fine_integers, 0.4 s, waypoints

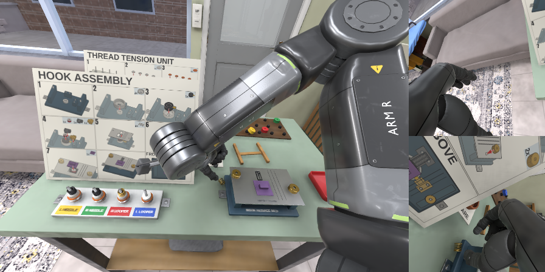R 363 -224 60, -25 -42 -87, 86 -51 0, 16, tips 15 25 124, 15 69 126, 6 43 74, -10 40 66, -21 39 59. L 418 369 313, 0 0 -100, -100 0 0, 96, tips 15 12 123, 21 -106 124, 4 -106 125, -13 -107 122, -28 -104 102. Base. Head -29 32. Camera 153 -43 415, 65 -41 -64, -48 -88 8
36315,-22450,6007,24459,13981,-6488,1605,1513,2509,12437,1495,6882,12581,621,4346,7402,-955,4045,6556,-2103,3930,5924,41846,36941,31266,22214,-22193,-19,9600,1507,1198,12309,2109,-10566,12423,399,-10620,12530,-1253,-10688,12155,-2813,-10438,10221,0,0,0,-5051,5597

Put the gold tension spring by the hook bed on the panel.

35148,-24289,1320,24054,13660,-7205,1543,1514,2609,12437,1474,6837,12576,614,4362,7429,-957,4047,6561,-2168,3914,5925,41892,37018,31185,22213,-22185,-15,9600,1507,1198,12309,2109,-10566,12423,399,-10620,12530,-1253,-10688,12155,-2813,-10438,10221,-4,-2,-1,-5040,5599
